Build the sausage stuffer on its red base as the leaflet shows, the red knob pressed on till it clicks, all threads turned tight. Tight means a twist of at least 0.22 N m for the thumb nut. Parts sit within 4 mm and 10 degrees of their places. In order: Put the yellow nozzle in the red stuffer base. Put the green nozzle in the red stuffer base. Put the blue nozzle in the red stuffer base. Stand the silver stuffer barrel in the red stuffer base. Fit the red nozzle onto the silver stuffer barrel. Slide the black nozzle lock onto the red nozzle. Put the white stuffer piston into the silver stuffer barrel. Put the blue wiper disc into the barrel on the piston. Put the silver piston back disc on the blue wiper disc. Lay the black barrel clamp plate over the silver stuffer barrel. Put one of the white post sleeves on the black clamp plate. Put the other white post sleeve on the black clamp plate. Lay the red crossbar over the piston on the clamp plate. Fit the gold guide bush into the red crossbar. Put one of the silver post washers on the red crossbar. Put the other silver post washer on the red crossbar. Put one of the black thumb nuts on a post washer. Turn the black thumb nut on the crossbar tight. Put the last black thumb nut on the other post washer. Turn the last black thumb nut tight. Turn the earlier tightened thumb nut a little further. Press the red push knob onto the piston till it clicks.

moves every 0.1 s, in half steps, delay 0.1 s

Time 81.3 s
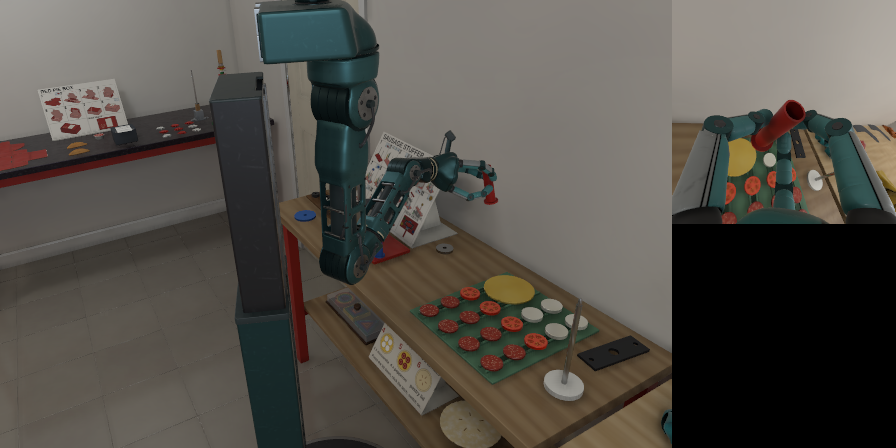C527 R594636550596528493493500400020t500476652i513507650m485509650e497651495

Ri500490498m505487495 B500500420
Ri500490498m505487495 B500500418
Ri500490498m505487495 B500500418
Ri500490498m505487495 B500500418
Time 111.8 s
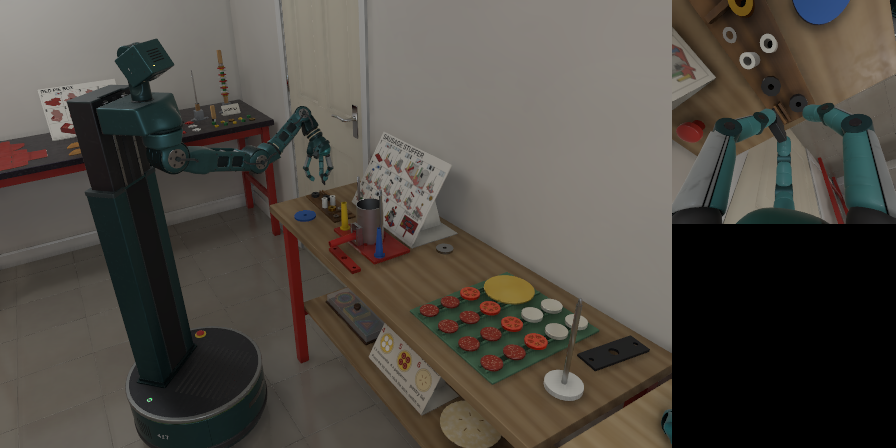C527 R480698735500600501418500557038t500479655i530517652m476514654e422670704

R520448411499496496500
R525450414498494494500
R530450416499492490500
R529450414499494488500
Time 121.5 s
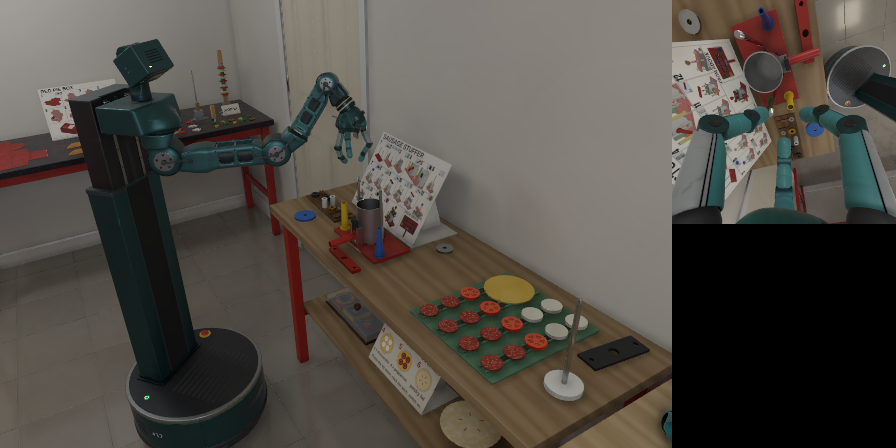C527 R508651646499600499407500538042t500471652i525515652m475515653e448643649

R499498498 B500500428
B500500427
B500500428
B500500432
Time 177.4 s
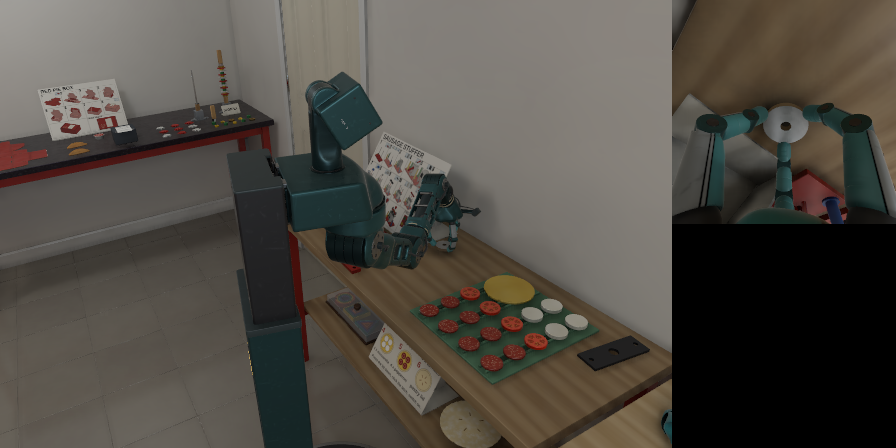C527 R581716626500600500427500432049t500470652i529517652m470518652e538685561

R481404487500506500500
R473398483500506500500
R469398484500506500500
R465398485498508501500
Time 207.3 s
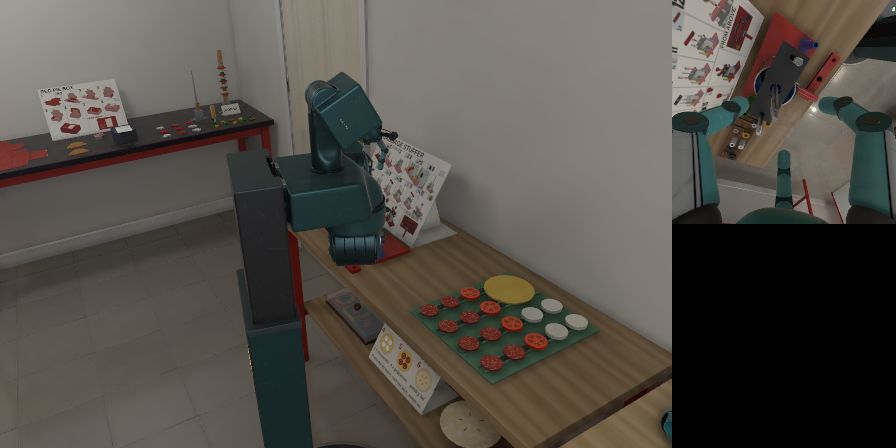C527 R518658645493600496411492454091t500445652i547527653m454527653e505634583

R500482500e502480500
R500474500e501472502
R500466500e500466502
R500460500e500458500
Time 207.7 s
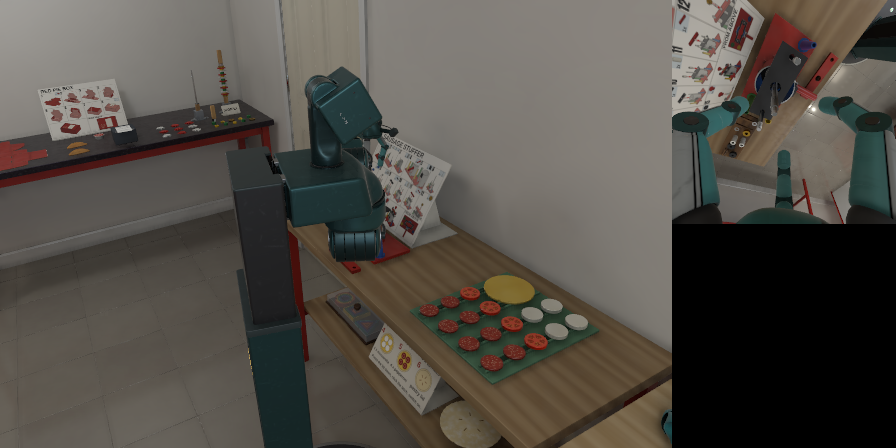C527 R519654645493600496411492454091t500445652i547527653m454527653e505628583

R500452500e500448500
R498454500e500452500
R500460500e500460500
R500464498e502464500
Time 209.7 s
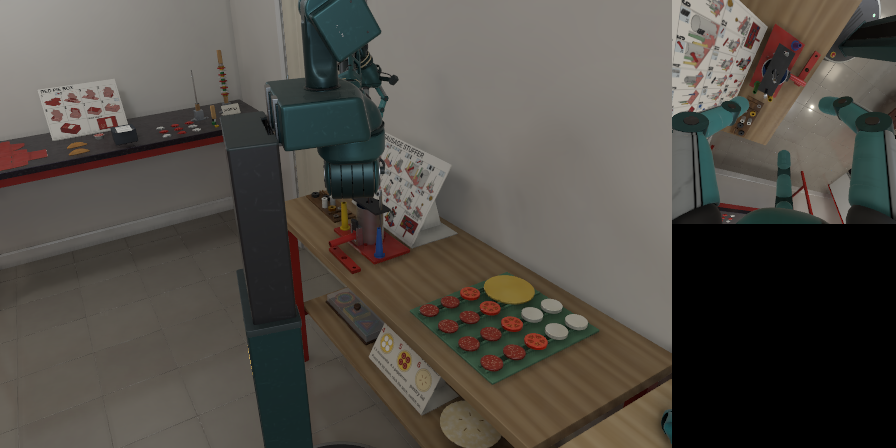C527 R519614645493600496411492454091t500445652i547527653m454527653e505589583

R500462500e500462500
R500460498e501460502
R500462498e502462500
R500472500e500470502
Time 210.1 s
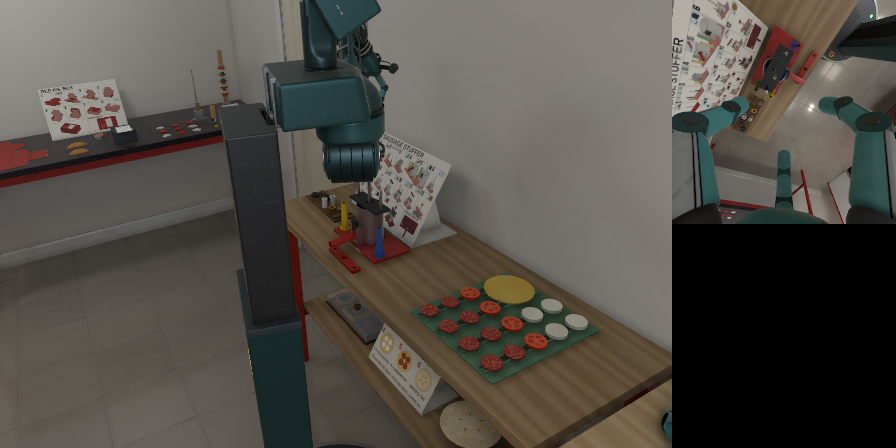C527 R519605645493600496411492454091t500445652i547527653m454527653e505581583

R500468500e500466502
R500466500e500466502
R498466500e500466502
R499462498e501462502
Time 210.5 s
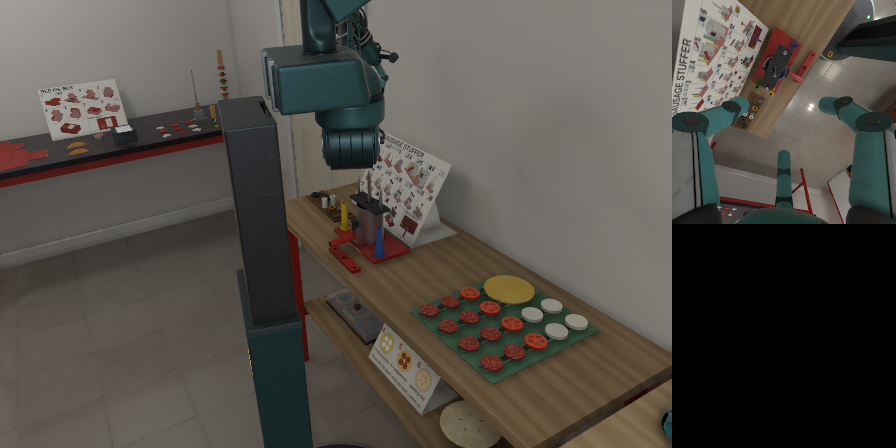C527 R518599645493600496411492454091t500445652i547527653m454527653e505573583

R500468498e502468500
R500476500e502474500
R500478500e501478502
R500482500e501484502
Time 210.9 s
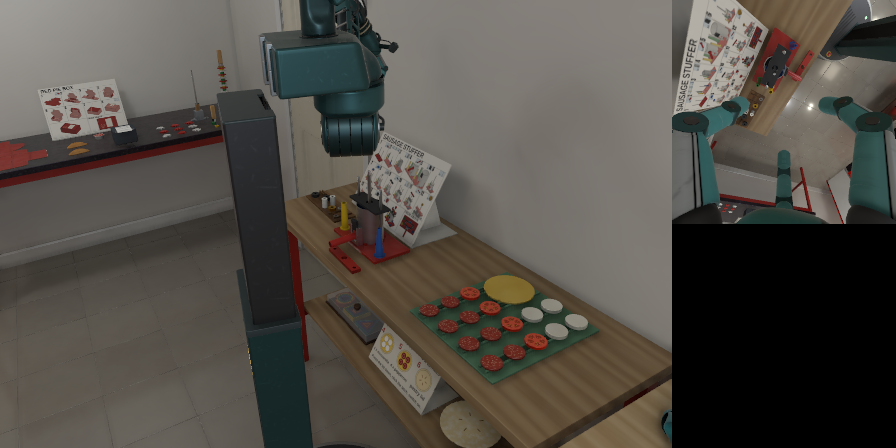C527 R518592645493600496411492454091t500445652i547527653m454527653e505567583

R500492500e501492502
Re501498502
hold
hold
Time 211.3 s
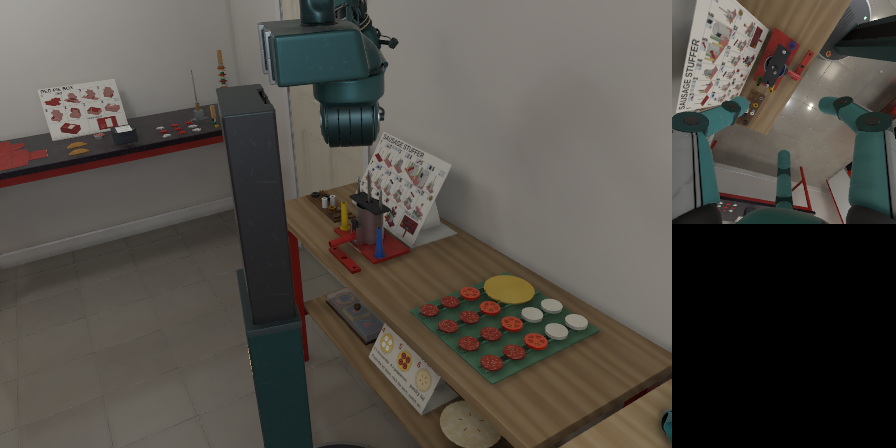C527 R518591645493600496411492454091t500445652i547527653m454527653e505567583

hold
hold
B500500498
B500500492
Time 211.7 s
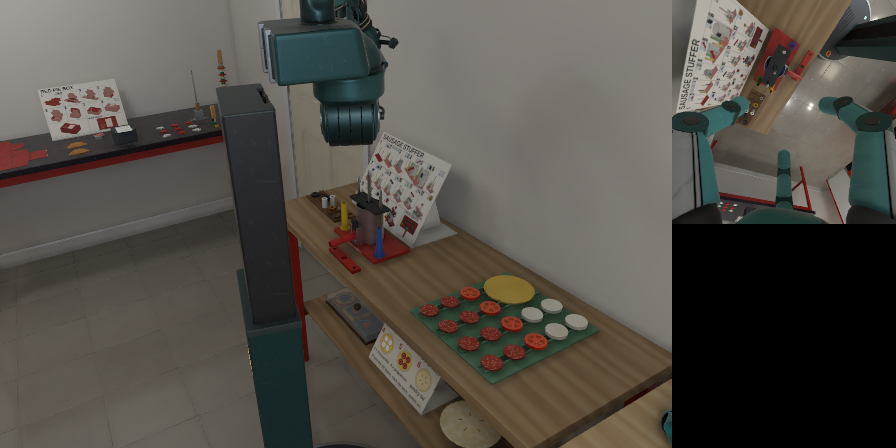C527 R519591645493600496411492455091t500445652i547527653m454527653e505567583

B500500483
B500500474
R505498497 B500500466
B500500459
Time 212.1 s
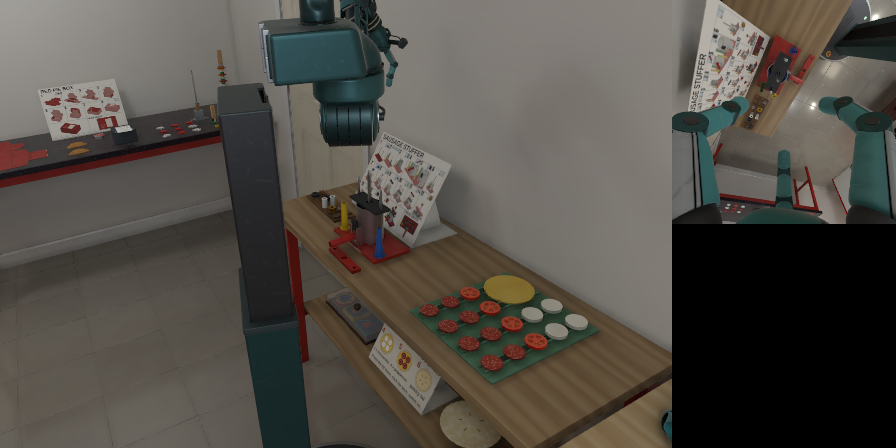C527 R530591642493600497408492461091t500445652i547527653m454527653e512567581

B500500452
B500500446
R502500498 B500500440
B500500435
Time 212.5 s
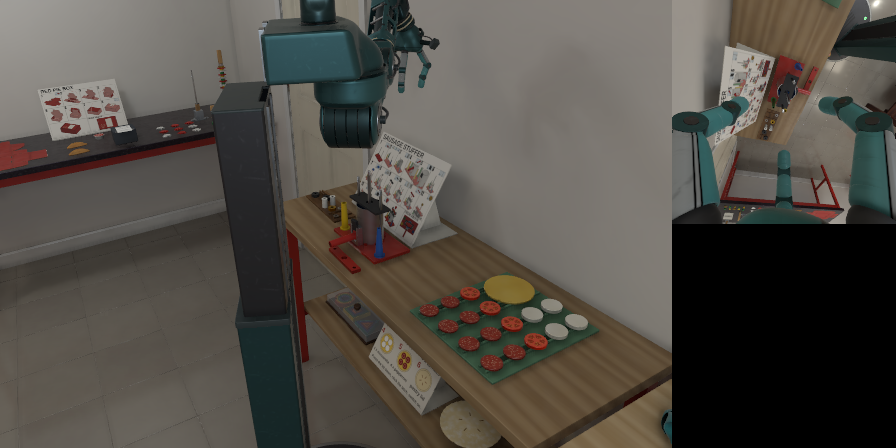C527 R557591631492600498403492479091t500445652i547527653m454527653e526567575

B500500430
B500500427
B500500424
B500500421
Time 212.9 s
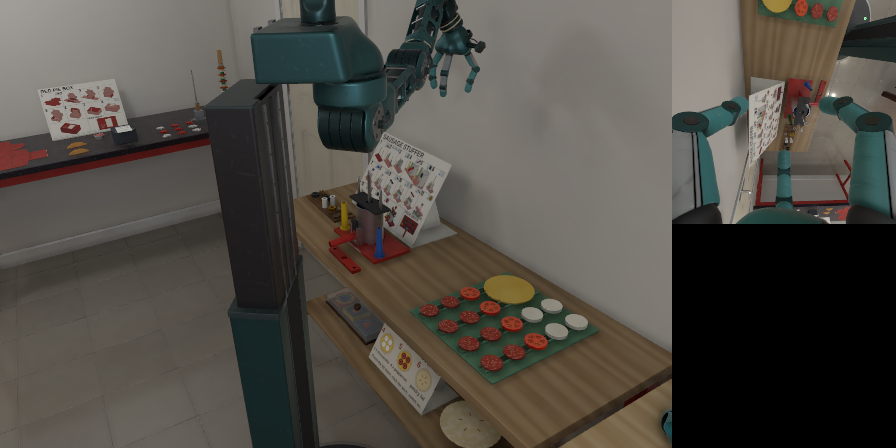C527 R587591610492600500400492502091t500445652i547527653m454527653e543567564

B500500419
B500500418
B500500418
B500500419
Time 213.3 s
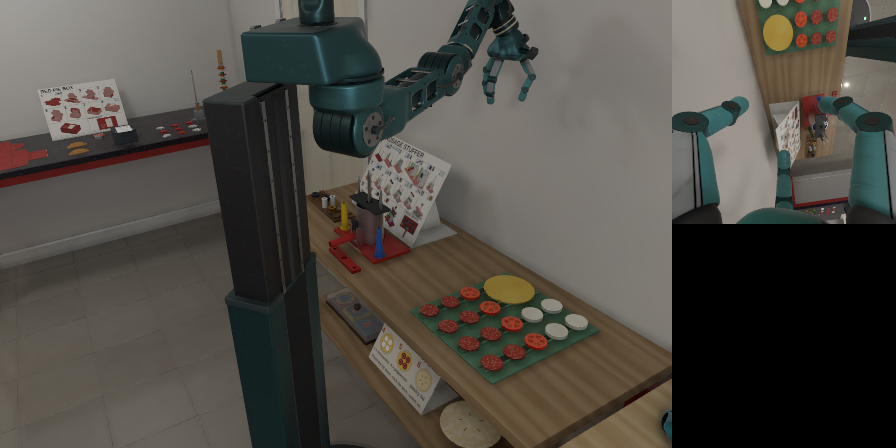C527 R610591585492600502403492523091t500445652i547527653m454527653e559567546

B500500422
B500500424
B500500427
B500500431
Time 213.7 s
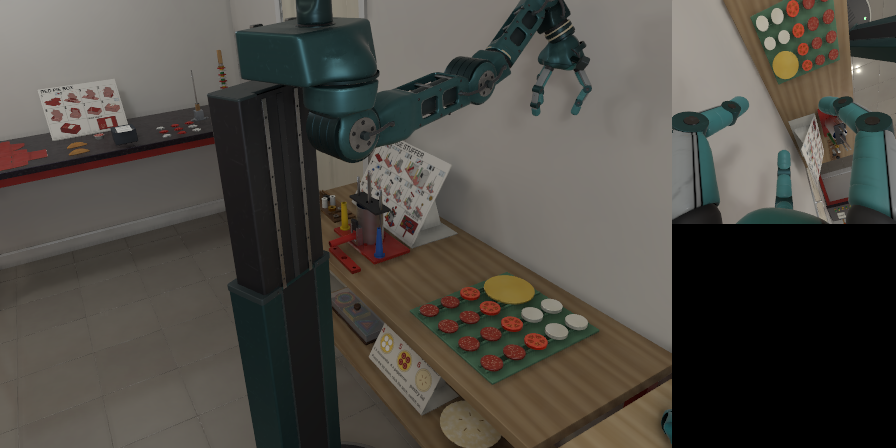C527 R628591553493600504411492545091t500445652i547527653m454527653e570567527

B500500436
B500500442
B500500448
R499500502 B500500454
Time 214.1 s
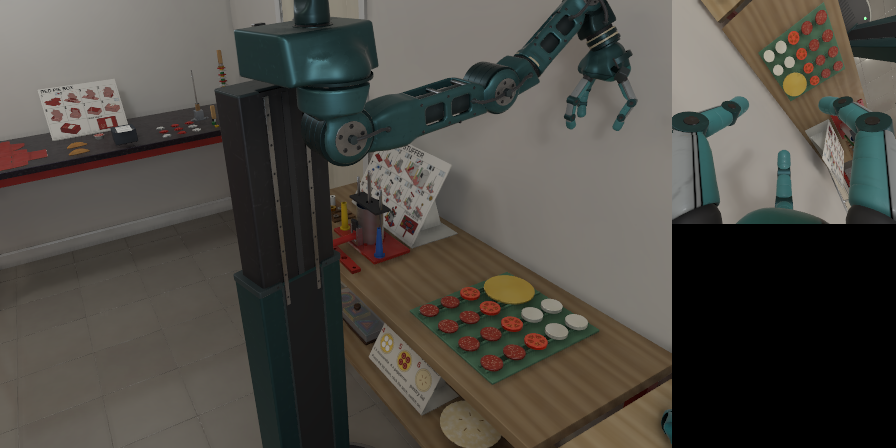C527 R637591522494600505422492562091t500445652i547527653m454527653e575567511

B500500462
R500500503 B500500469
B500500477
B500500485
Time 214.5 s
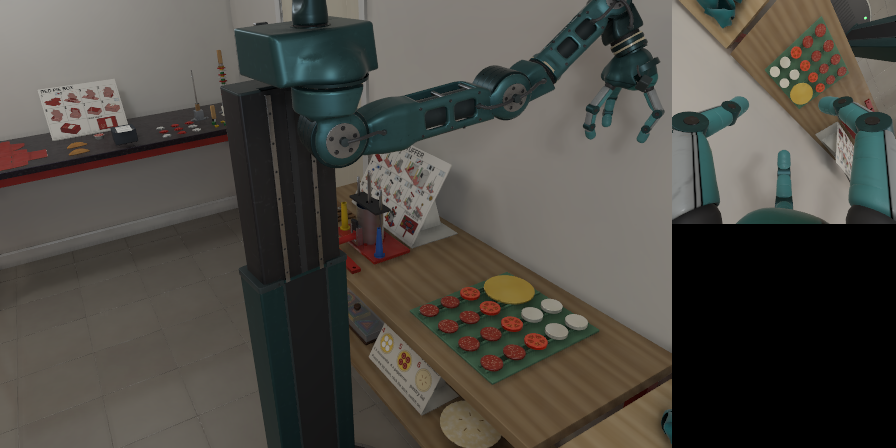C527 R639591509494600506428492569091t500445652i547527653m454527653e576567502

R498500503 B500500493
B498500498
B494500500
B488500500
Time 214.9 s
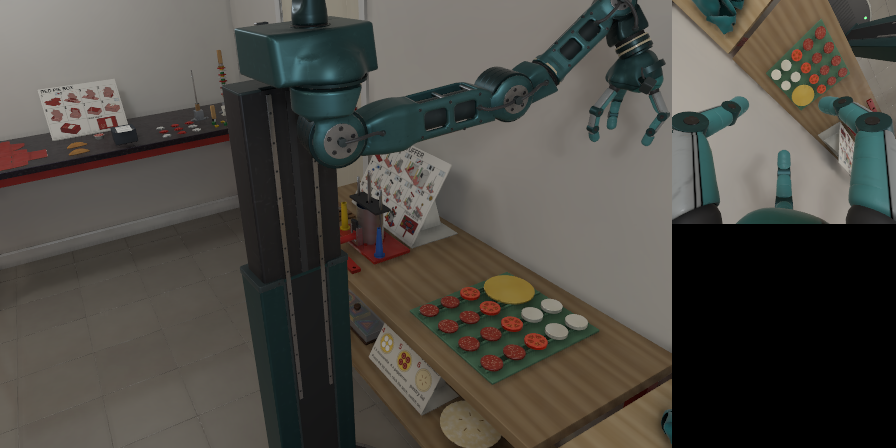C527 R639591509494600506428492569091t500445652i547527653m454527653e575567502

R498498503 B482500501
B477500501
B472500500
B466500500
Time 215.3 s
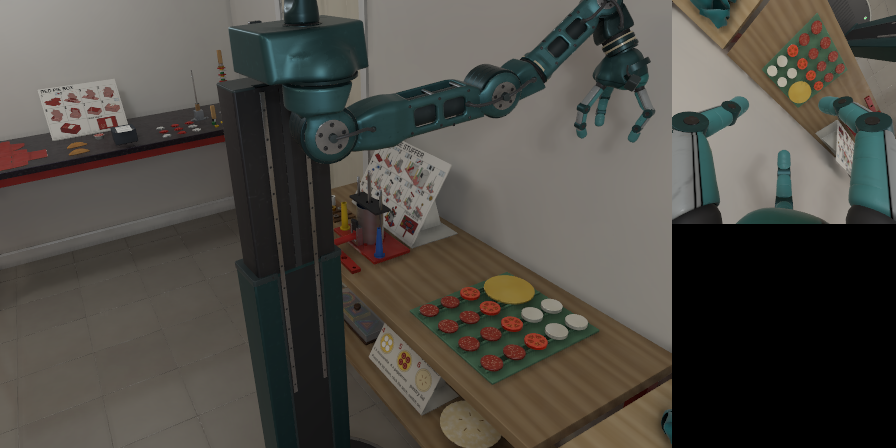C527 R634591518494600506428492569091t500445652i547527653m454527653e570567510

B461500500
B457500500
B453500500
B448500500
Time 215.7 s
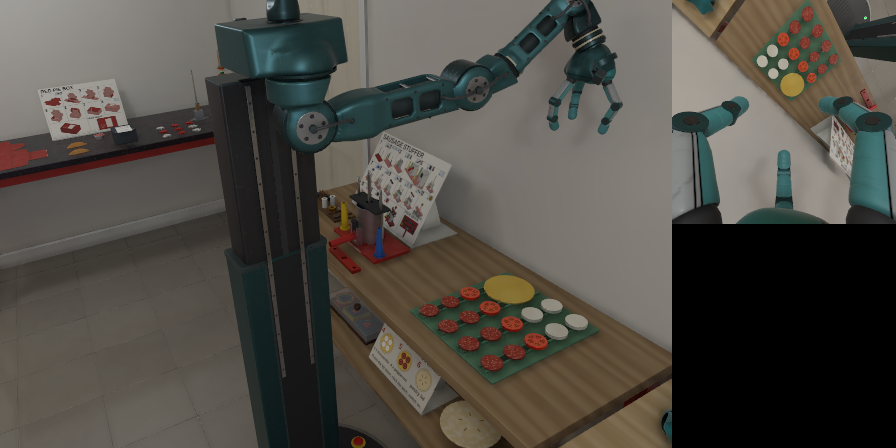C527 R622591536494600506428492569091t500445652i547527653m454527653e560567526

B444500500
B441500500
B438500500
B435500500
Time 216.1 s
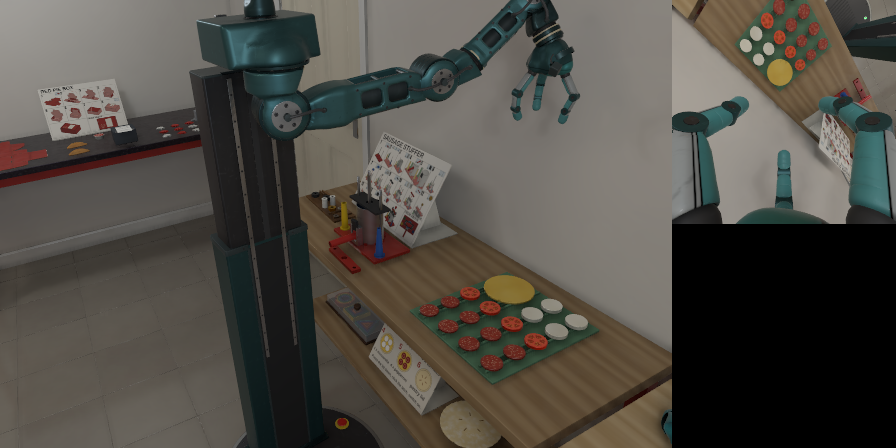C527 R608591559494600506428492569091t500445652i547527653m454527653e547567548

B433500500
B430500500
B429500500
B428500500
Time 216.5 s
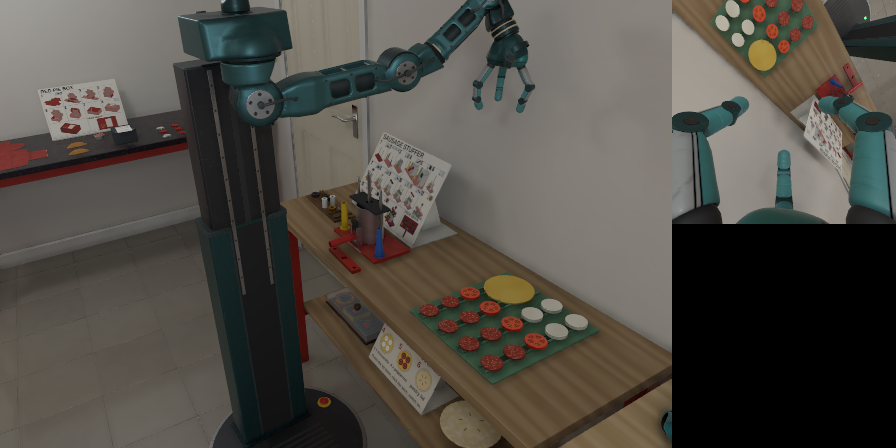C527 R592591585494600506428492569091t500445652i547527653m454527653e531567574

B428500500
B427500500
B427500500
B428500500
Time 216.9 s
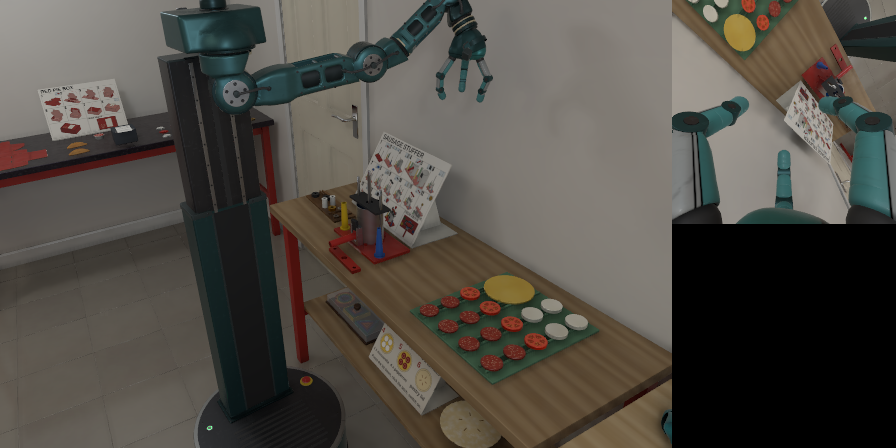C527 R577591609494600505428492569091t500445652i547527653m454527653e514567602

B429500500
B431500500
B433500500
B435500500
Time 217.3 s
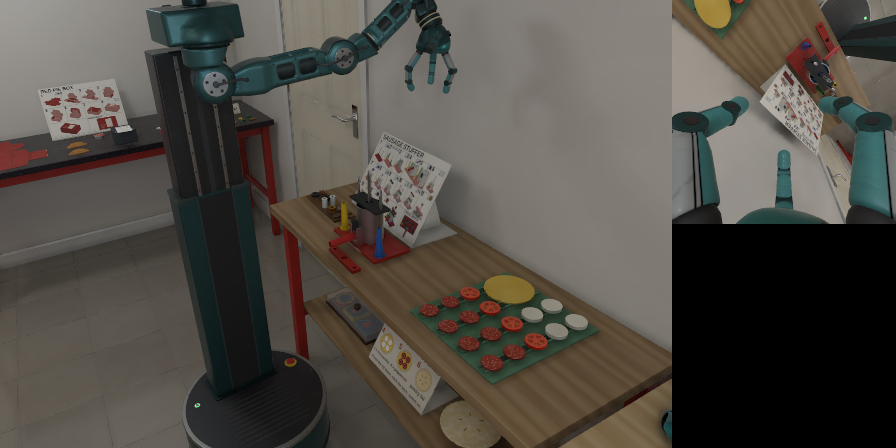C527 R561591636494600505428492569091t500445652i547527653m454527653e497567628

B437500500
B441500500
B444500500
B448500500
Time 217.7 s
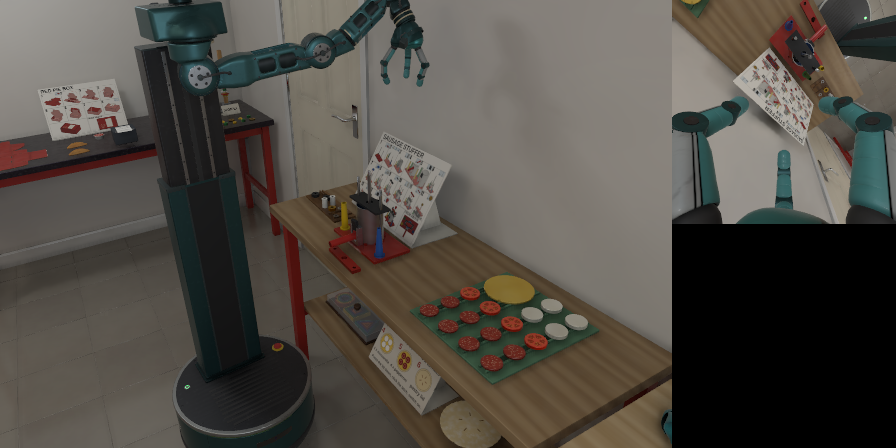C527 R547591659494600505428492569091t500445652i547527653m454527653e483567651

B452500500
B457500500
B462500500
B466500500
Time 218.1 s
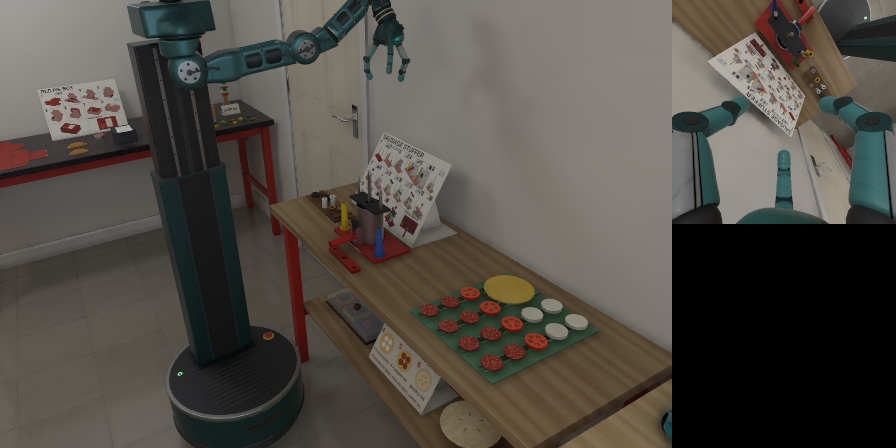C527 R535591677495600505428492569091t500445652i547527653m454527653e473567667

B471500500
B477500500
B483500500
B488500500
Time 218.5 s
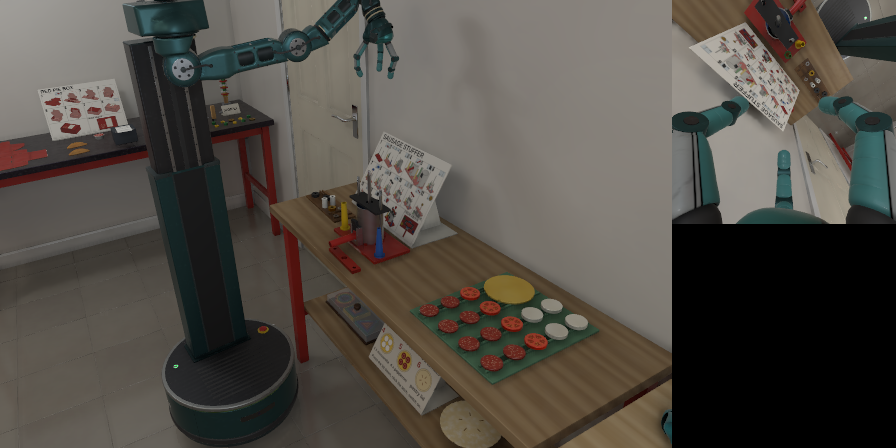C527 R530591685495600505428492569091t500445652i547527653m454527653e468567676

B493500500
B498500501
B500500505
B500500512
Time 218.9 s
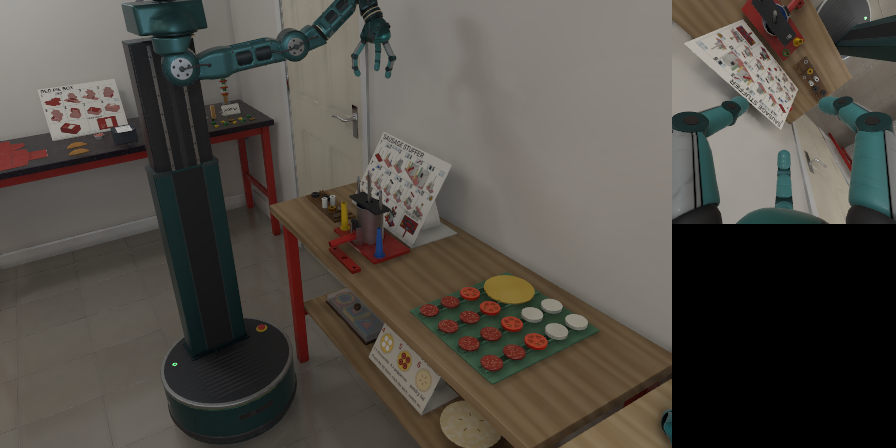C527 R530591687494600506428492569091t500445652i547527653m454527653e467567678

B500500521
B500500528
R498500506 B500500534
B500500540
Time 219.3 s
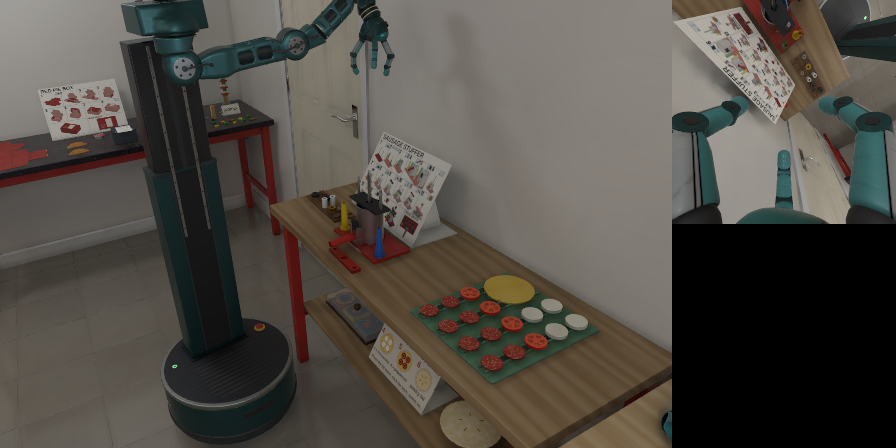C527 R528591699494600505423492563091t500445652i547527653m454527653e466567686

B500500546
B500500552
B500500557
R499498501500498500500 B500500562
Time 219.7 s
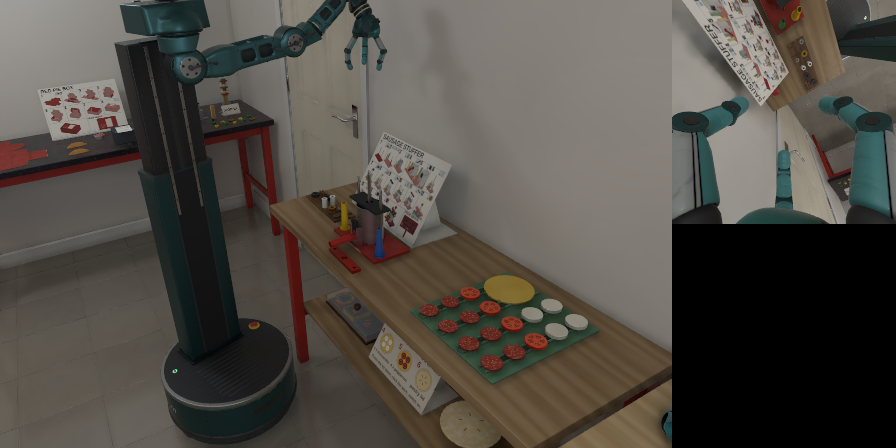C527 R520591726493600504413492548091t500445652i547527653m454527653e462567700

R497498503 B500500566
B500500571
B500500574
B500500577
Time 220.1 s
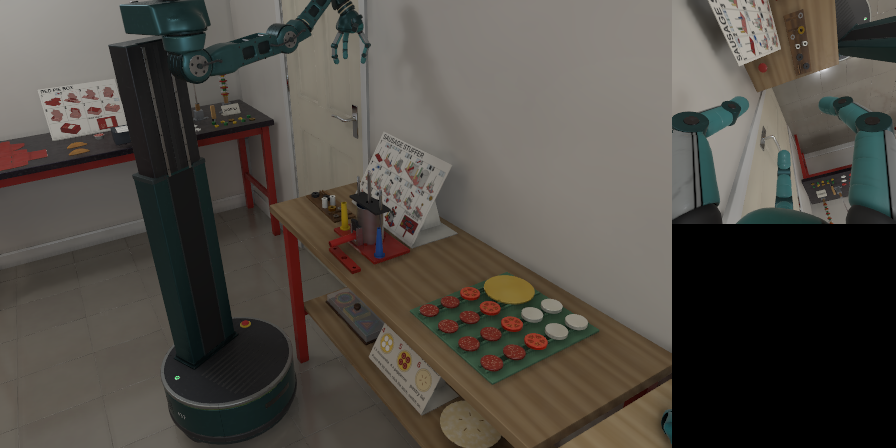C527 R504591757492600502404492527091t500445652i547527653m454527653e453567718

B500500579
B500500581
R498500501 B500500583
B500500583
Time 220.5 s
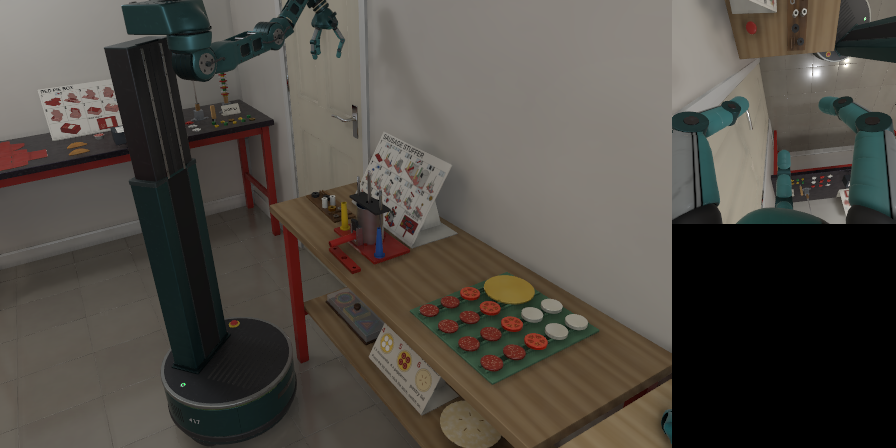C527 R482591783492600500400492505091t500445652i547527653m454527653e439567736

B500500583
B500500582
B500500582
B500500580
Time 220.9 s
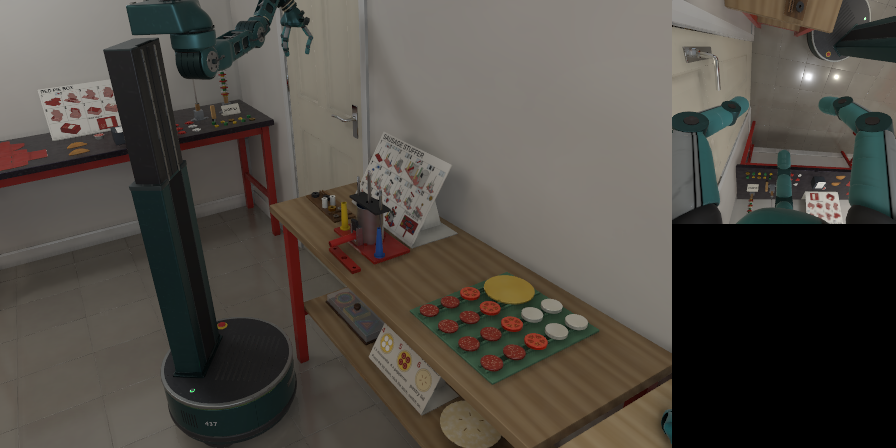C527 R446591809492600498403492477091t500445652i547527653m454527653e420566750

B500500577
B500500575
B500500570
B500500567
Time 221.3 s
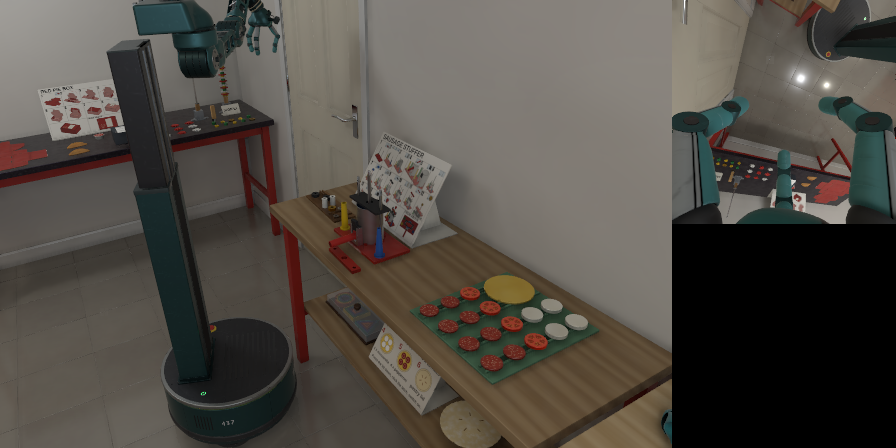C527 R413591821493600496411492456091t500445652i547527653m454527653e401566759

R502500498 B500500562
B500500557
B500500551
B500500545
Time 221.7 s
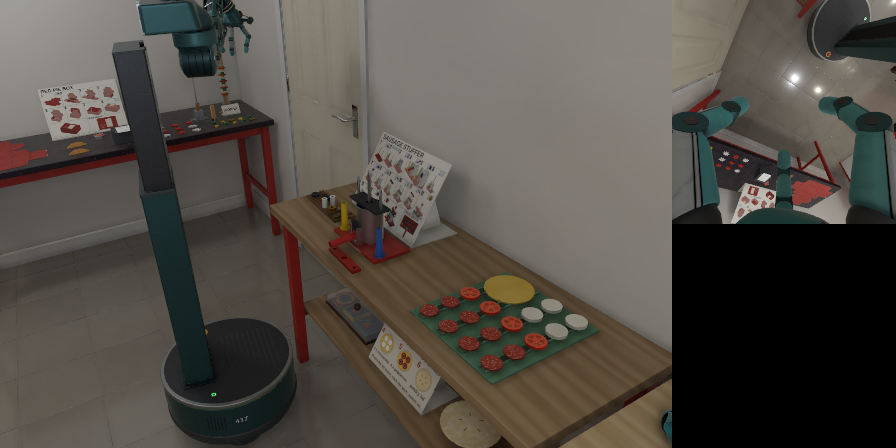C527 R389591826494600495418492443091t500445652i547527653m454527653e385567762

B500500539
R503500499 B500500533
B500500526
B500500520
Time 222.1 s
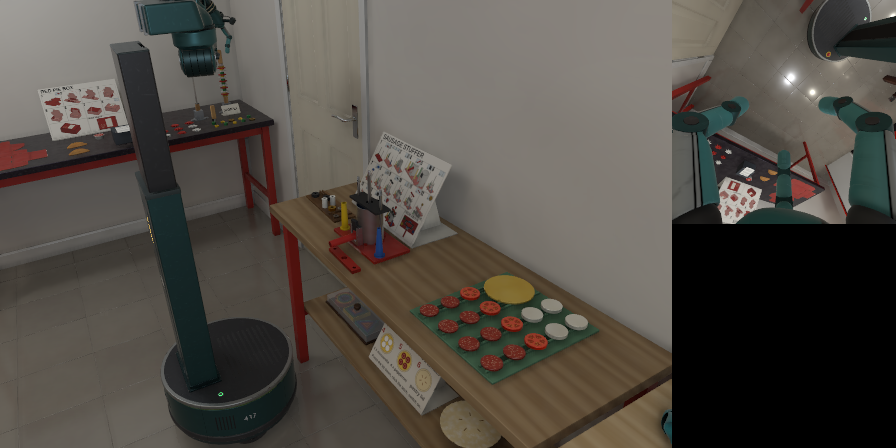C527 R372591826494600495425492434091t500445652i547527653m454527653e375567762

R503498499 B500500513
hold
R503500499
hold
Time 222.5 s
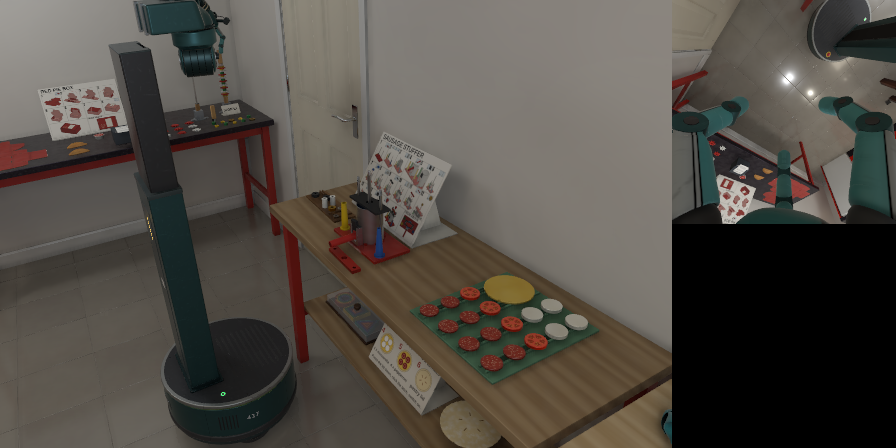C527 R370591826494600495426492433091t500445652i547527653m454527653e373567762

hold
hold
hold
R514510499503506504500t500505500i496498500m504498500
R533520497508514506500t500510500i491495500m508495500
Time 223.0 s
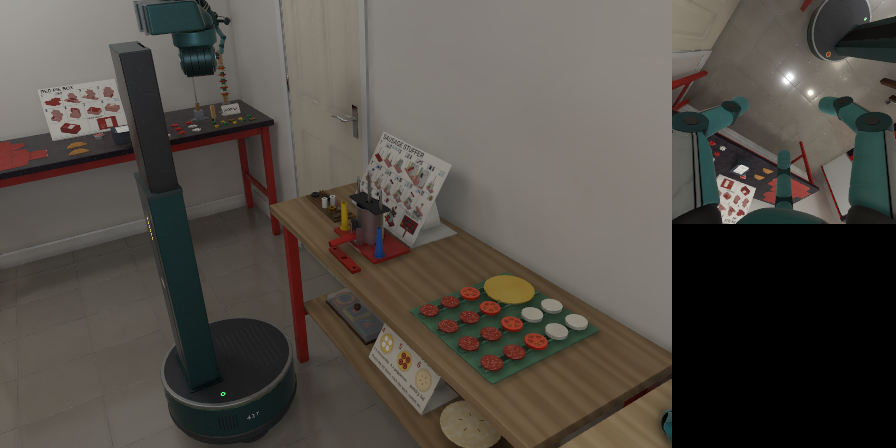C527 R370591826494600495426492433091t500445652i547527653m454527653e374569763

R561532501518526512500t500512500i490494500m510494500
R582540508527534517500t500512500i490494500m510494500
R594542512533540520500t500512500i490494500m511494500
R595538510536544522500t500512500i489494500m511494500
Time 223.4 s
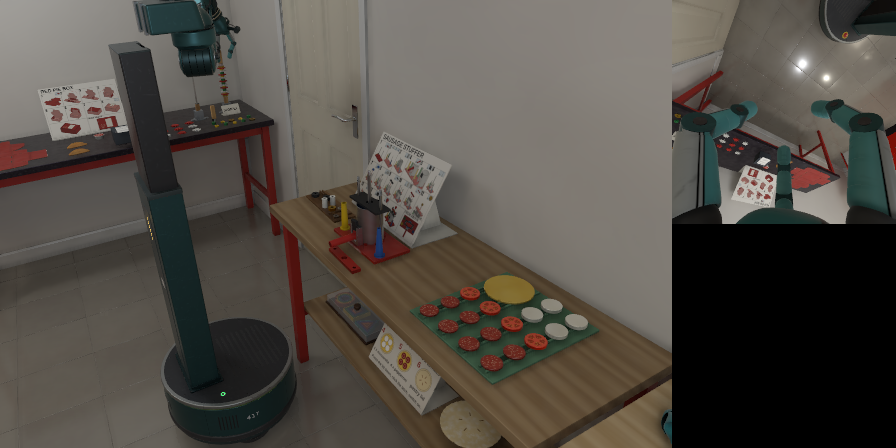C527 R384599828484598514414493449066t500459653i536521653m464521653e385590763

R588534504537546524500t500512500i489494500m511494500
R581532498537546524500t500502499i497499499m503498499
R575532491534548525500t500506499i493496498m508496498
R571530486533548527500t500503500i497498500m503498500
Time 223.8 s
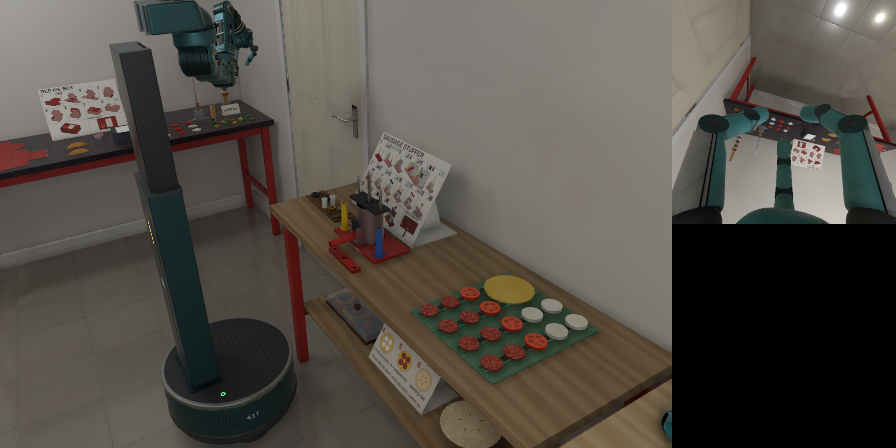C527 R405607828479583551402485484043t500470652i526515652m474515652e398609757

R567530481534548530500t500503499i496498499m504498499
R560530478534546530500t500500501i501500501m500500501
R554530472531546530500t500501500i499500500m501499500
R549532467529548534500t500504499i495497499m505497498
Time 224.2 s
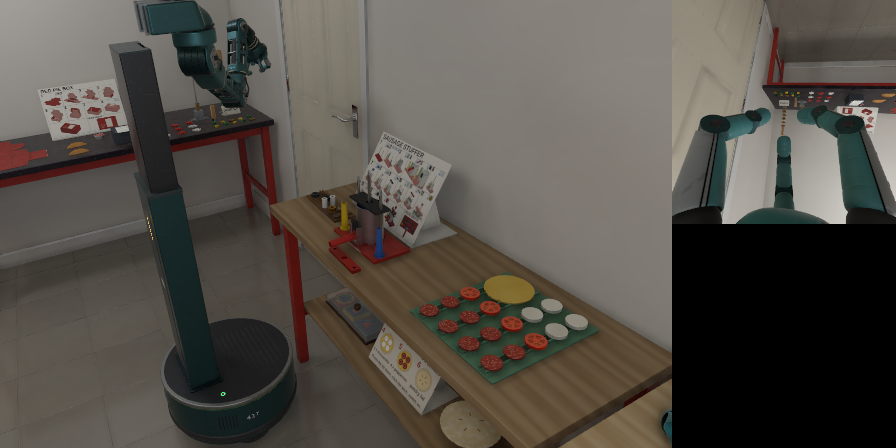C527 R418612825484565575406466509037t500473652i523514652m477513652e404626746

R546534466527548535500t500501500i499500500m501499500
R542536464527548535500i500500501m499501501
R539540462524548536500i502501501
R536542458523550537500
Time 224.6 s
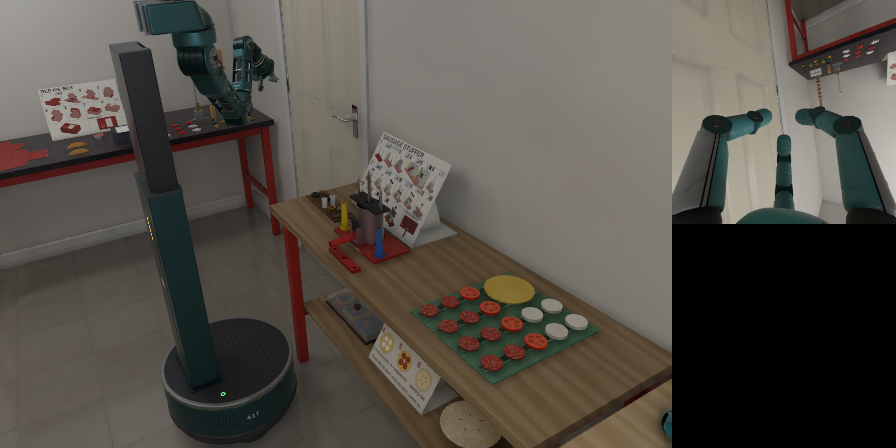C527 R429621816503542590430436532035t500474652i522513652m478513653e406639732

R533546459521550536500
R532550458520550535500
R531550455519552537500
R529552454517554536500
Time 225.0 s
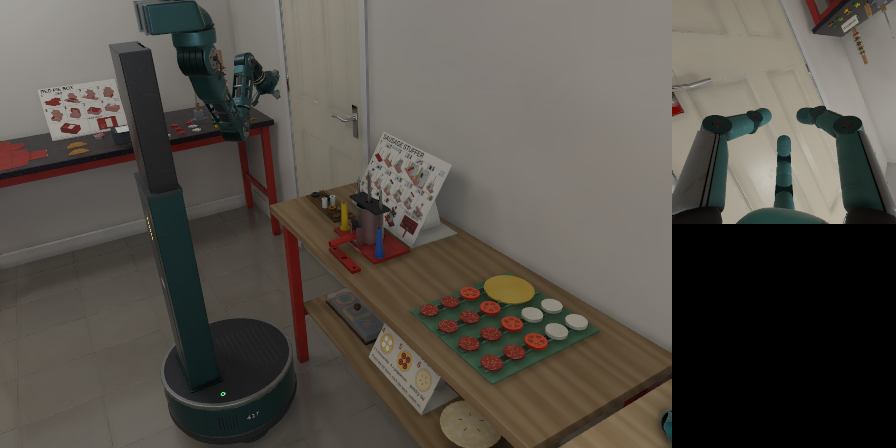C527 R436630808525533591461417541035t500474652i523513652m478513653e403648720

R529554454516556534500
R529552454515556531500
R530546457518556530500
R532542462523556528500
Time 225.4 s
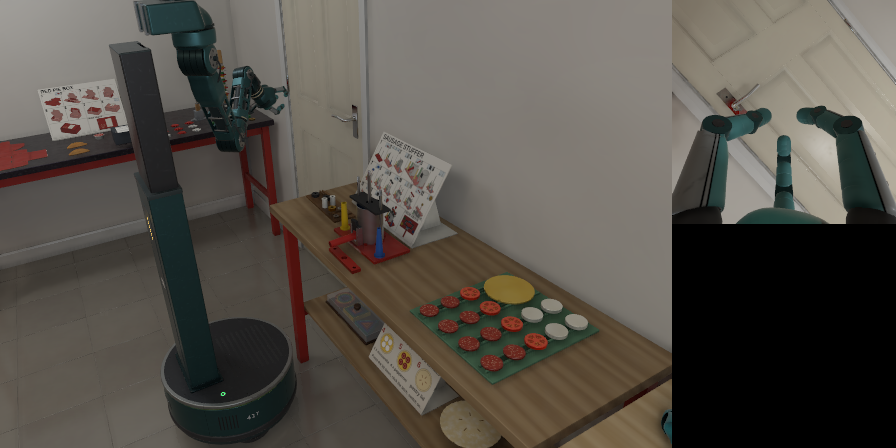C527 R443641797554531578500407537035t500474652i523513652m478513653e400652711

R532538465525556525500
R532532465526556523500
R532530465528556524500
R531532467528556524500
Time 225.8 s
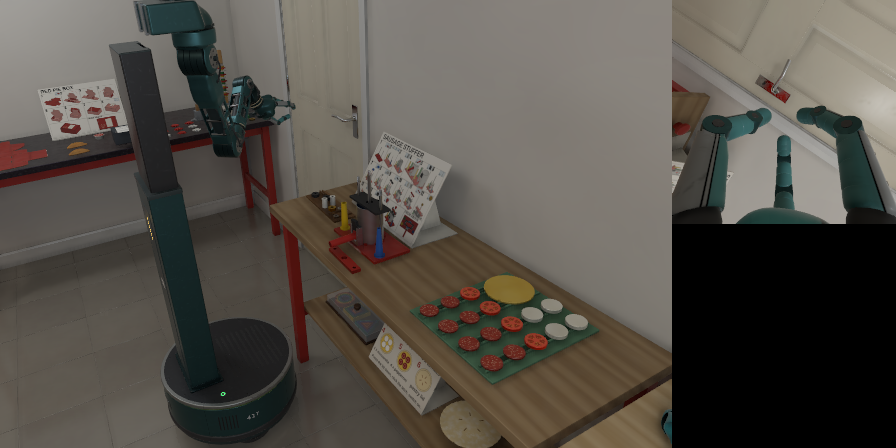C527 R452650788579531553532405507035t500474652i523513652m478513653e399654706

R530532466526556523500
R531532464528556524500
R531532464528556524500
R531530464528556524500
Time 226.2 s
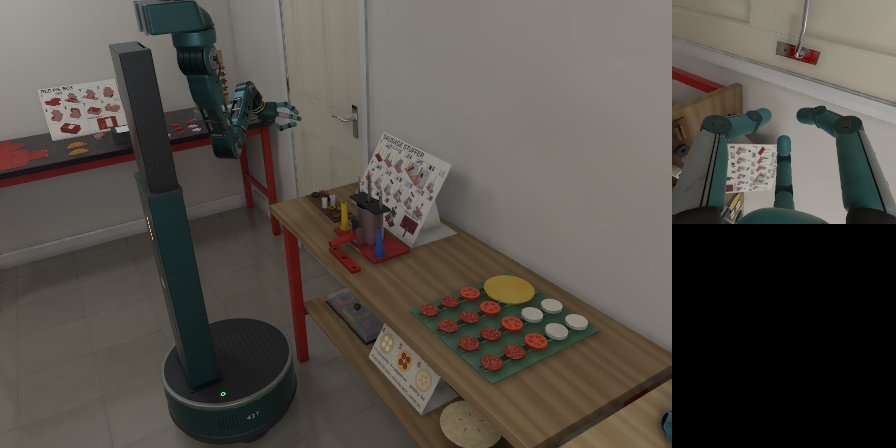C527 R458657780589537527543413475035t500474652i523513652m478513653e400654706

R532530462528556524500
R530530461529554522500
R531530460529554522500
R531532460529556522500
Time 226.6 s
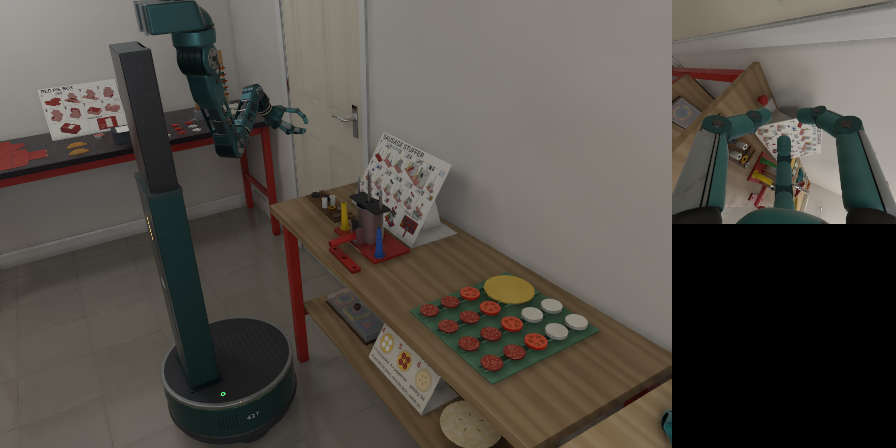C527 R465665770585552495537432436035t500474652i523513652m478513653e402654706

R531532460529556522500
R530534457529554522500
R531534455531554523500
R532534454531556523500
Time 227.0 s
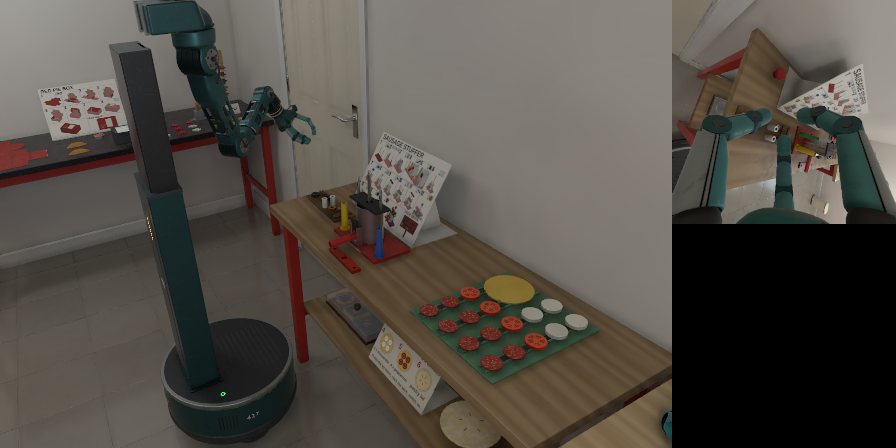C527 R471672761571566477518451414035t500474652i523513652m478513653e407653706

R533534452529554522500
R531536451530554521500
R531538446532554522500
R532540445532554522500
